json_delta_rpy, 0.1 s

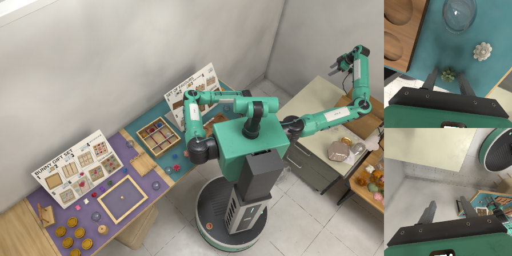R 476 -751 281, 28 37 -89, -79 61 0, 62. L 460 -170 12, 0 1 -100, 69 -73 -1, 52. Base. Camera -562 411 1630, 53 -11 -84, -24 -97 -2

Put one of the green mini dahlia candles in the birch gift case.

{}
